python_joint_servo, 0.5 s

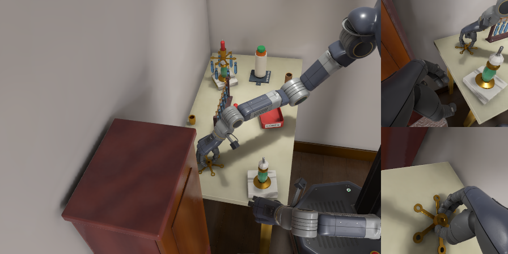R joints 1 43 -33 54 13 -56 15, 653 -55 19, 0 0 -100, 98 21 0, 21, tips 15 28 124, 24 64 125, 6 64 125, -10 41 61, -21 39 56. L joints 72 47 -68 89 84 -77 -9, 474 242 142, -20 -50 -84, -92 38 -1, 43, tips 15 -18 124, 24 -76 125, 6 -76 125, -10 -40 66, -22 -39 60. Torso joints 585. Base. Camera 645 855 1215, 5 -68 -73, -99 5 -11
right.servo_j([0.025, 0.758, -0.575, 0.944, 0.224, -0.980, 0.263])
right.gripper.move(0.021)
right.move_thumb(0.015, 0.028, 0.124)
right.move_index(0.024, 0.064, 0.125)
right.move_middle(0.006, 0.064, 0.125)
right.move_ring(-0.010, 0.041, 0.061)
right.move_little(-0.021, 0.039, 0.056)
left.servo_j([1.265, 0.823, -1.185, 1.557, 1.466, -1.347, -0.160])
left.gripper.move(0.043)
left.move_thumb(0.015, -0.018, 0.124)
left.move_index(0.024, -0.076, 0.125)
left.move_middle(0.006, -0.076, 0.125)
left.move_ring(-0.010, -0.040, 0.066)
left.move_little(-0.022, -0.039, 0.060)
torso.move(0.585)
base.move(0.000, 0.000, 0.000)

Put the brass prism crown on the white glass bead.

right.servo_j([0.036, 0.764, -0.574, 1.032, 0.235, -1.065, 0.241])
right.gripper.move(0.006)
right.move_thumb(0.016, 0.038, 0.122)
right.move_index(0.023, 0.059, 0.124)
right.move_middle(0.006, 0.058, 0.123)
right.move_ring(-0.010, 0.041, 0.057)
right.move_little(-0.021, 0.040, 0.053)
left.servo_j([1.266, 0.823, -1.186, 1.558, 1.466, -1.347, -0.160])
left.move_thumb(0.014, -0.017, 0.124)
